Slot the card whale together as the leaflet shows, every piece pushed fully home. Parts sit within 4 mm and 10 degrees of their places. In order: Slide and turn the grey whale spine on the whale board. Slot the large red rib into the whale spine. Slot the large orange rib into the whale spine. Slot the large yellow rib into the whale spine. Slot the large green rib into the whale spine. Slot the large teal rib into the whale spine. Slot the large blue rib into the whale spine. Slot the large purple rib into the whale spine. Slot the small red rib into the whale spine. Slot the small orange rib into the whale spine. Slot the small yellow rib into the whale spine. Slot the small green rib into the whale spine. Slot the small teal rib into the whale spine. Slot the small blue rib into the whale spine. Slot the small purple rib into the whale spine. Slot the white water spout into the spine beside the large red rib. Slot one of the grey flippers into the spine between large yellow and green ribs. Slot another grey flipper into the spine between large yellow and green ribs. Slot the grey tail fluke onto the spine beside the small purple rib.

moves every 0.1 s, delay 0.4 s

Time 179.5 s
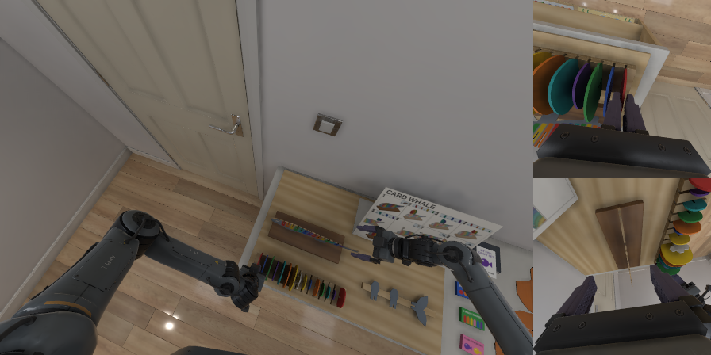C567 R586703274443579522464500407094e626614193 L491731251513594532407500536011e421627269

hold
hold
hold
hold
hold
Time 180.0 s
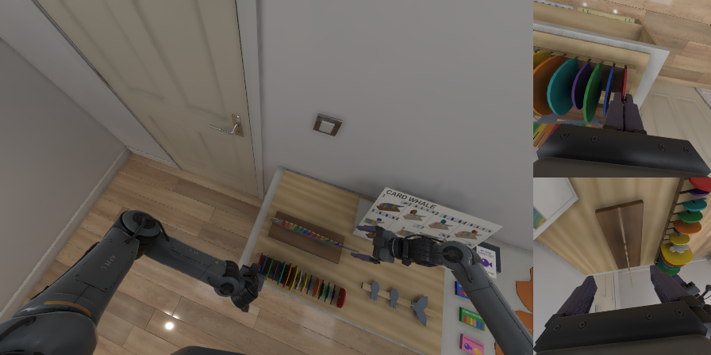C567 R586703274443579522464500407094e626614193 L491731251513594532407500536003e421627269

hold
L500491500
L501483501
L502481504
L504480508
L508473516e487498496
L512466522e485502491
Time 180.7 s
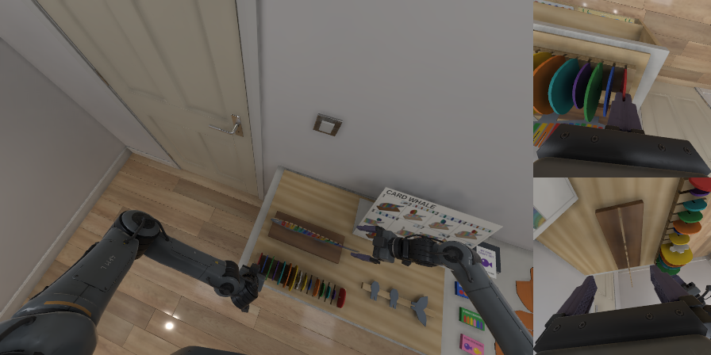C567 R586703274443579522464500407094e626614193 L491728251513594532407500537003e418626270

L517463527e488509483
L520463530e496517476
L522466533e508522473
L524469535e521523475
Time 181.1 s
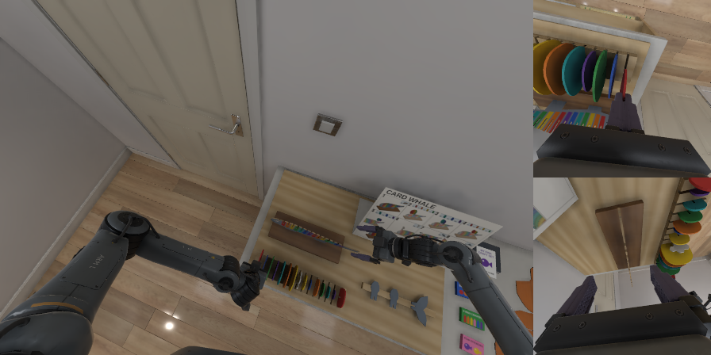C567 R586703274443579522464500407094e626614193 L494717256513594532407500537003e412625268

L525474537e532520481
L527479538e538513492
R500500500 L527487538e536503506
L525493535e529494516
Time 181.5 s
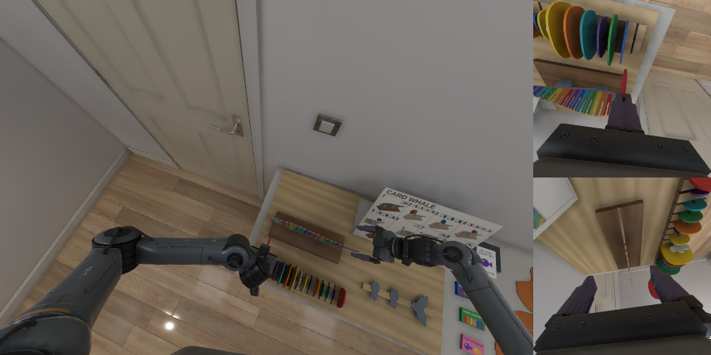C567 R586703274443579522464500407094e626614193 L503702270513594531407500537003e415634257

L518498525
L510500514
L504501505
hold
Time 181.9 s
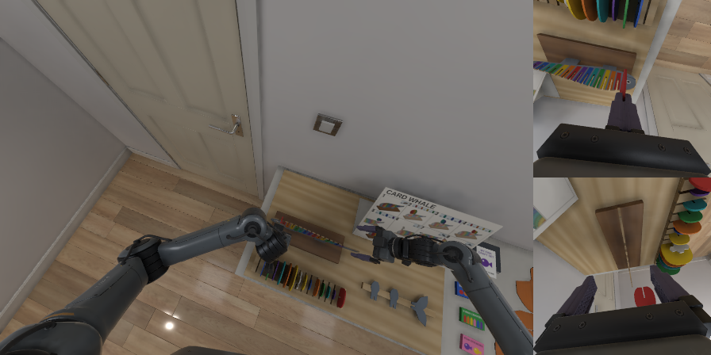C567 R586703274443579522464500407094e626614193 L515694286512594532407500536003e430636258

hold
hold
hold
L500504501
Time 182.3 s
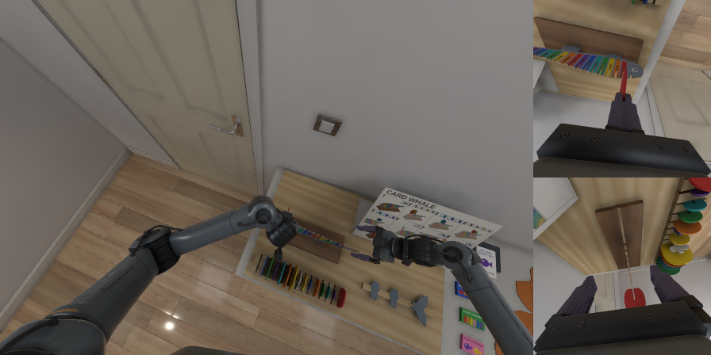C567 R586703274443579522464500407094e626614193 L519694292513594532407500537003e432635261

L500508501
L500511501
L500514500
L500519499
L500522499500501500500
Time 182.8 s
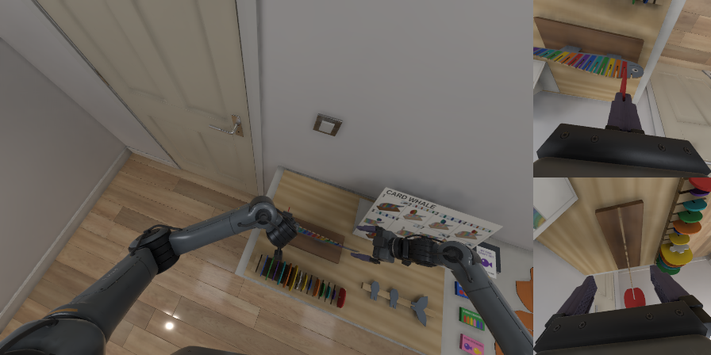C567 R586703274443579522464500407094e626614193 L519696292512594532407500536003e432634261

L500523500
L500523500
L500523500
L500522500e505496505
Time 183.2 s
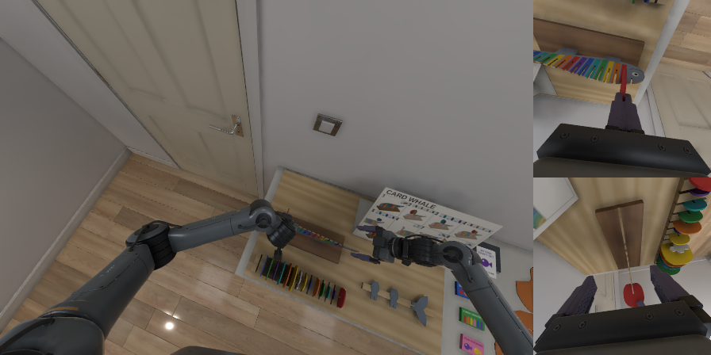C567 R586703274443579522464500407094e626614193 L519703292512594532407500537003e430632264

L500521500
L500518501
L500515500
L500511500
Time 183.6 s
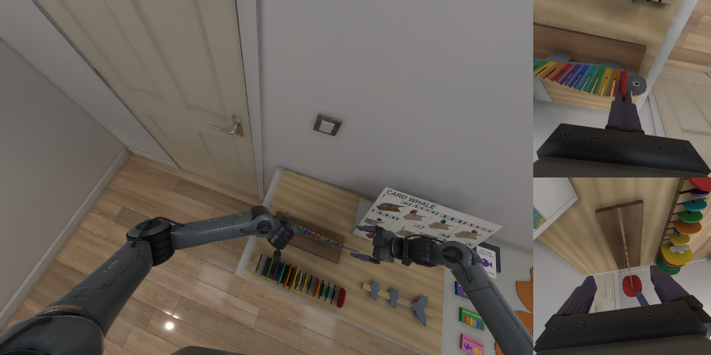C567 R586703274443579522464500407094e626614193 L519713292512594532407500537003e431631266

L500508499
L500506499500500500510
L500504500500500500508
hold
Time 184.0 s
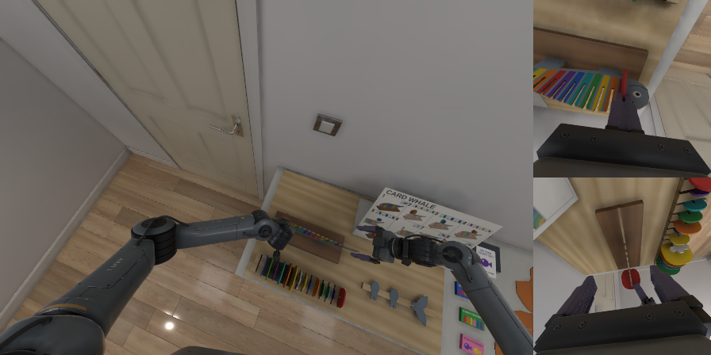C567 R586703274443579522464500407094e626614193 L519721292513594532407500537003e433631267

L500503500
hold
hold
hold
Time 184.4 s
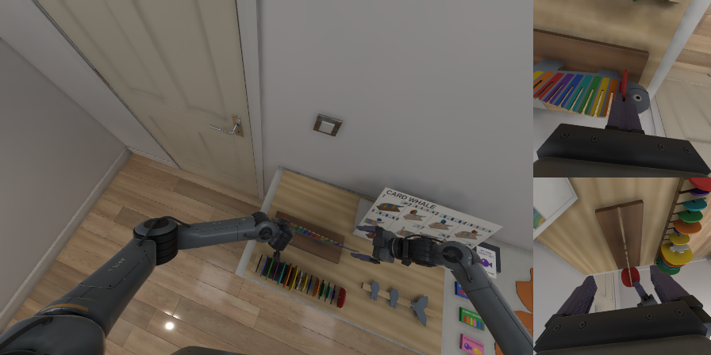C567 R581711276442579522465500406094e622622195 L514730294512594532407500536003e429638268

hold
L500490500
L500481499
L500477496e494500500
L500478489e495502498
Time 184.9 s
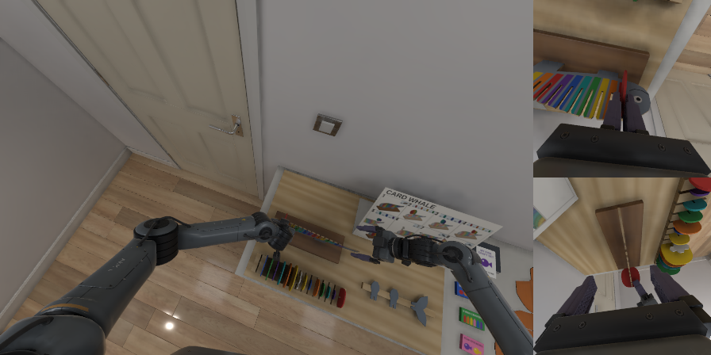C567 R586703274443579522464500407094e626614193 L519723292513594532407500537011e434631266

L502484475e496506492
L502492460e497509486
L503499451e499510485
L503504449e502508487
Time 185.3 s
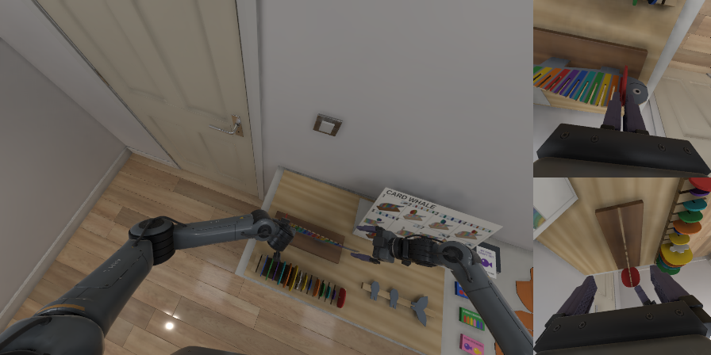C567 R586703274443579523464500407094e626615193 L519714289513594532407500537011e431631266

L503508447e505507489
L503510447e509506491
L503511448e512505492
L503511451e514505493
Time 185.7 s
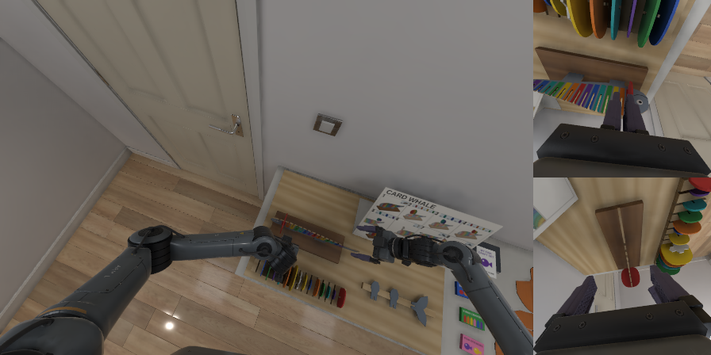C567 R586703274443579522464500407094e626614193 L520712270513594532407500537011e430635260

L501510461e513504494
L501507474e510503495
L501504487e506501496
Le502501498
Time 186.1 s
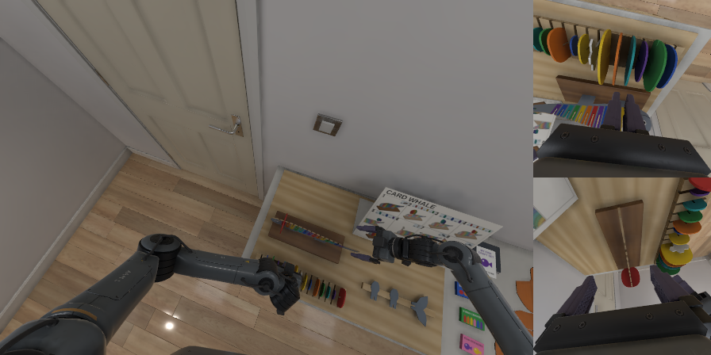C567 R586703274443579522464500407094e626614193 L521717246513594532407500537011e435637257

hold
hold
hold
hold
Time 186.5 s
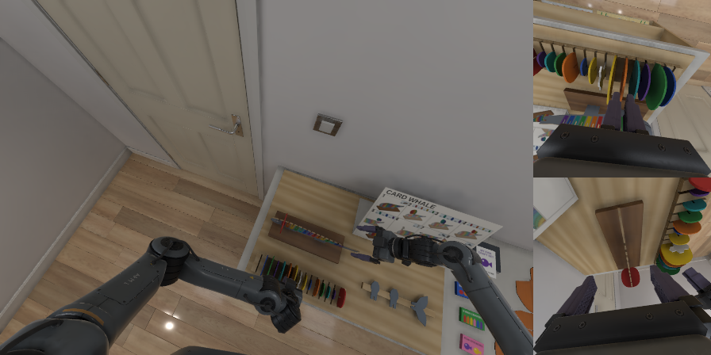C567 R586703274443579522464500407094e626614193 L522719239513594532407500537011e438638255

L500508500
L500515501
L501517501500499500500
L500517501
L500514500
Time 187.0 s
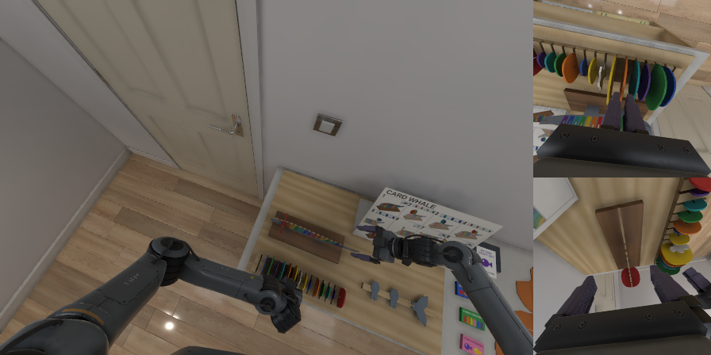C567 R586703274443579522464500407094e626614193 L522719239513594532407500537011e438638256

L500508500
L500503499
hold
hold
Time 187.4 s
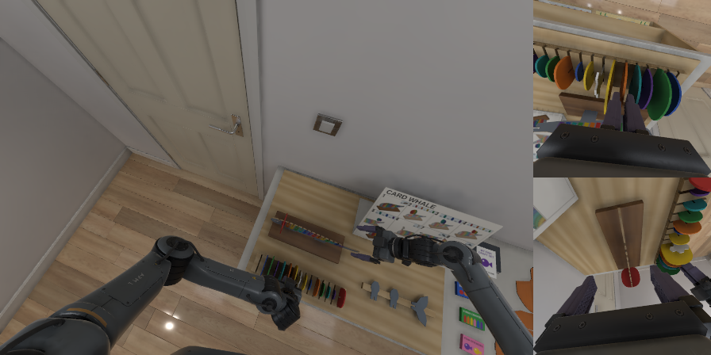C567 R586703274443579522464500407094e626614193 L522727240512594532407499536011e442638256

L500500501500500500489
hold
hold
hold
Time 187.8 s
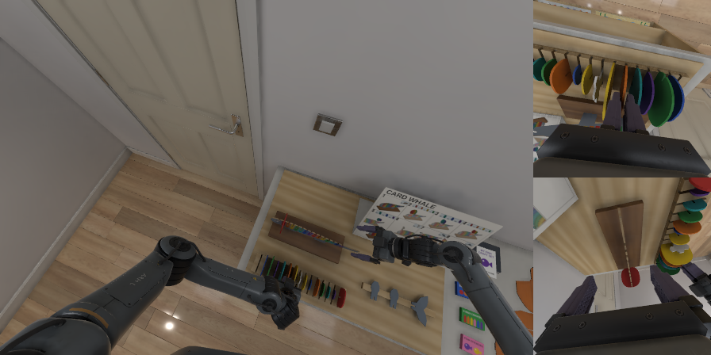C567 R586703274443579522464500407094e626614193 L522729239512594532407500536011e442638256

hold
hold
hold
hold
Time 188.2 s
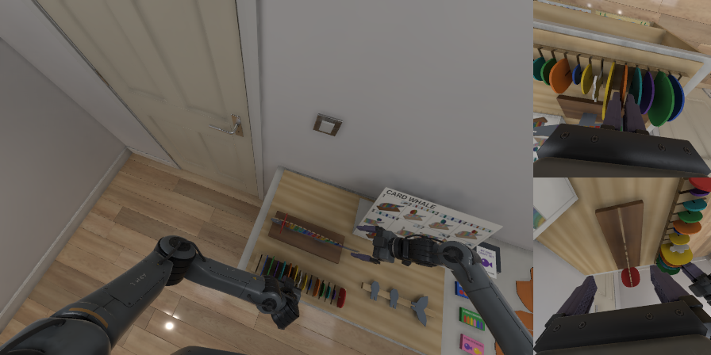C567 R586703274443579522464500407094e626614193 L522729240512594532407500536004e442638256

L500492499
L501483500
L502478504
L503476508
L504469516e488501497
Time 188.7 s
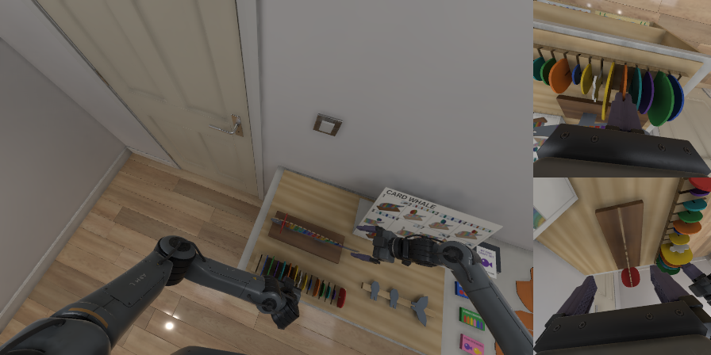C567 R586703274443579522464500407094e626614193 L522727239512594532407499536003e441638256

L505462524e486504491
L504461531e486507485
L502464535
L502468539
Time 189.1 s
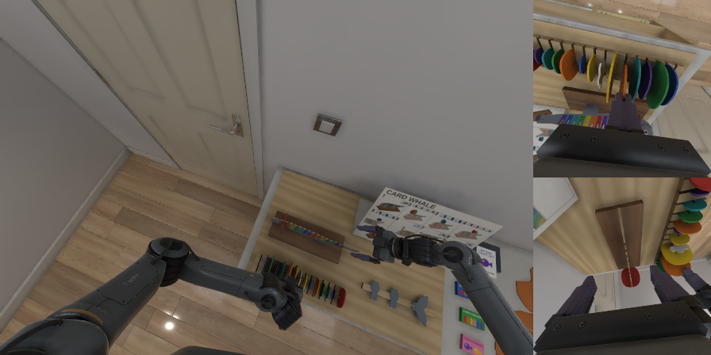C567 R586703274443579522464500407094e626614193 L523716243512594532407500536003e436638255

L501472542
L500475545
L499480547
L499485548
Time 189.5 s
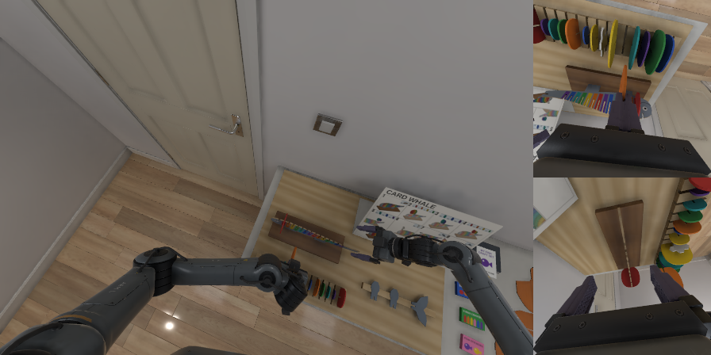C567 R586703274443579522464500407094e626614193 L524699259512594532407500536003e431642246

L499491546
L499497535
L500501522e504495513
L500502510e502496510
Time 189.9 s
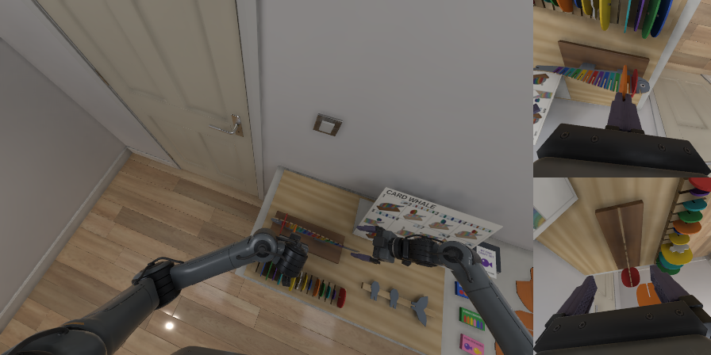C567 R586703274443579522464500407094e626614193 L524690279512594532407500536003e434644241

L500500504500501500500
hold
L500500499
hold
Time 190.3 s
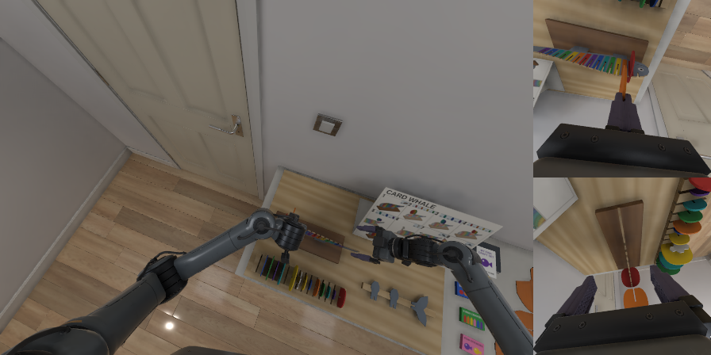C567 R586703274443579523464500407094e626614193 L524690290512594532407500536003e437643245

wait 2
L500504501500499501500
L500509501
L500512500
L500516500
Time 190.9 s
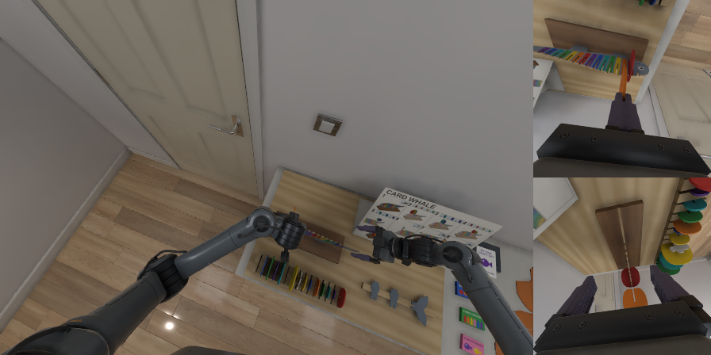C567 R586703274443579522464500407094e626614193 L523690290512594532407500537003e437643245

L500520500
L500524500500500500500
L500525500
L500525500
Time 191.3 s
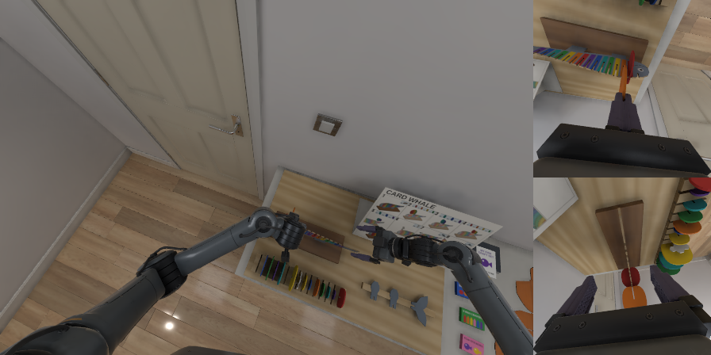C567 R586703274443579522464500407094e626614193 L523694290511594532407499536003e435641250

L500525500e501493513
L500525500
L500523500
L500521500
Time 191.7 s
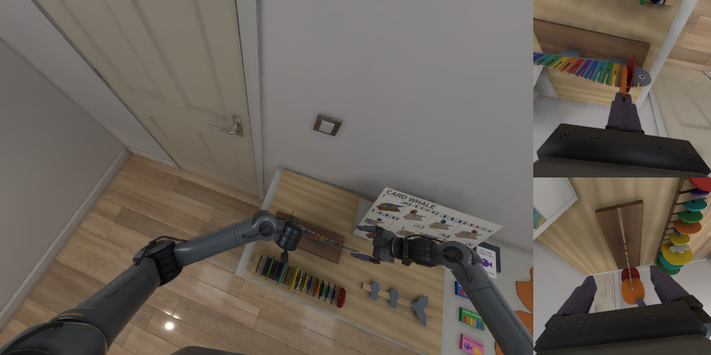C567 R586703274443579522464500407094e626614193 L523705290511594532407498536003e434638256

L500517500
L500512500
L500508500
L500506499500500500510
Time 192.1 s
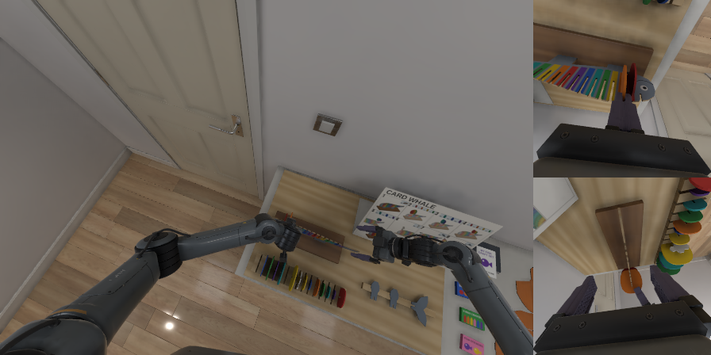C567 R586703274443579522464500407094e626614193 L523716290511594532407498536003e435636259

L500504499500500500508
hold
hold
hold
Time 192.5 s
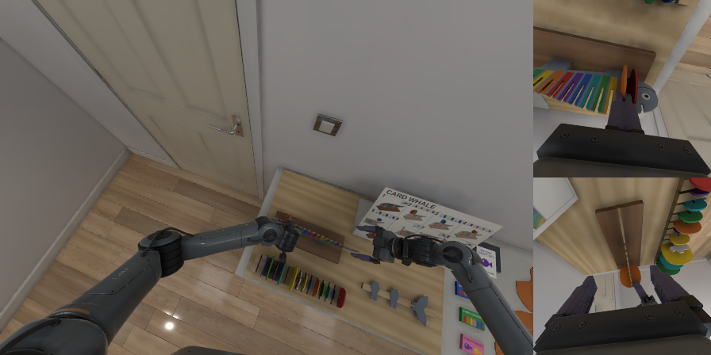C567 R586703274443579522464500407094e626614193 L523721290511594532407499536003e436636259

hold
L500499501
hold
hold
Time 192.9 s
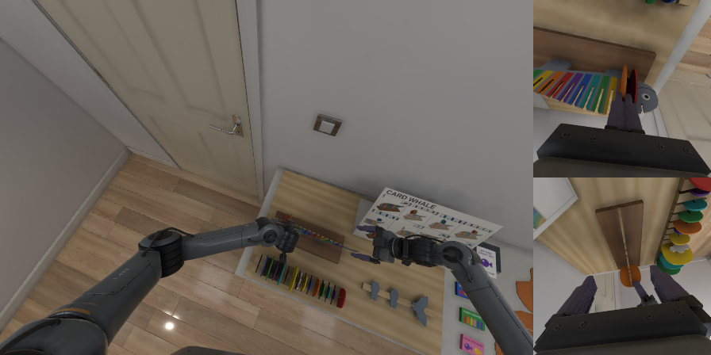C567 R586703274443579522464500407094e626614193 L523722290511594532407498536011e436636259

hold
L500490500
L500480499
L500477495
L501479489
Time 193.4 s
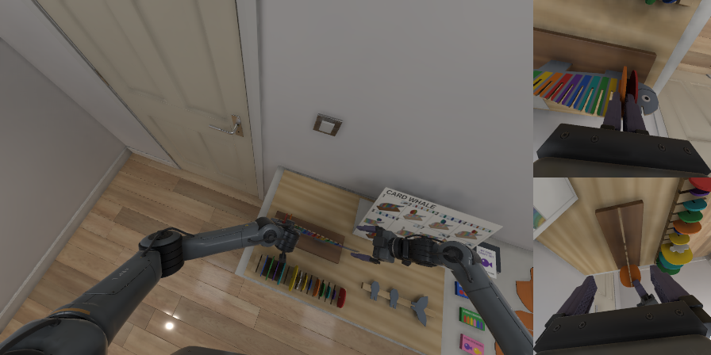C567 R586703274443579522464500407094e626614193 L523721290511594532407499536011e436636259

L502486474e496504492
L504493459e497504491
L504500450e499505491
L504505448
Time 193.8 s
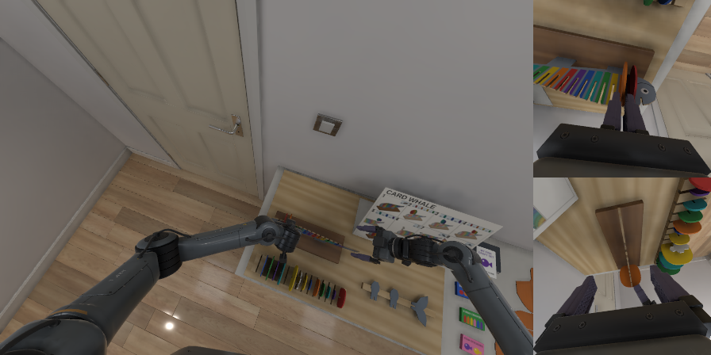C567 R586703274443579522464500407094e626614193 L523713289511594532407499536011e433637257

L504509448
L505512447
L505513447
L504513451
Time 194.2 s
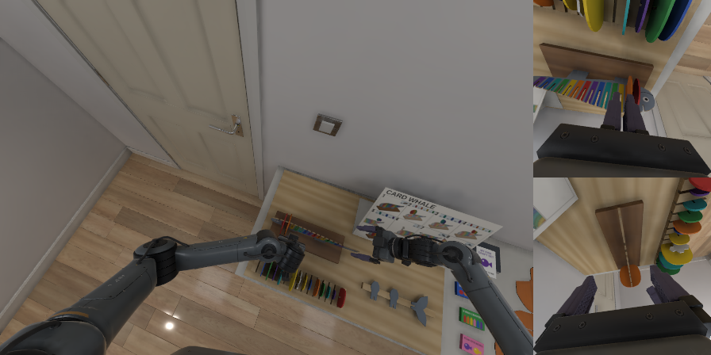C567 R586703274443579522464500407094e626615193 L525711270511594532407499536011e433639253

L503511461
L501508473500500499500
L500504486
hold
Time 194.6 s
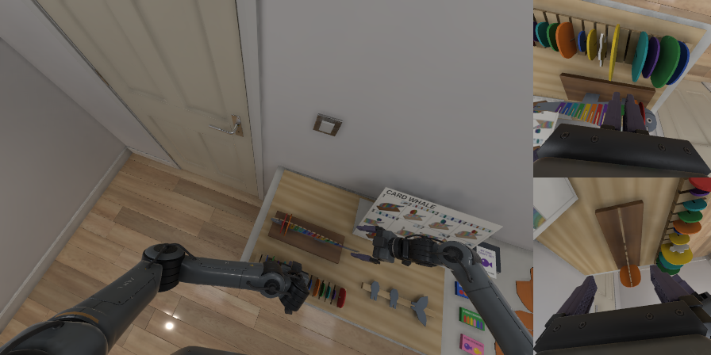C567 R586703274443579522464500407094e626614193 L527716247511594533407499536011e438640251

L501500500
hold
hold
L500507500
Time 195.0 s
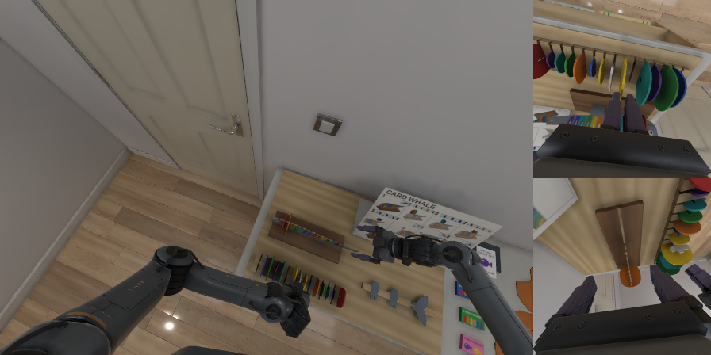C567 R586703274443579522464500407094e626614193 L527719237512594533407499536011e441640250

L501514500
L501517500
L500516500
L500512500
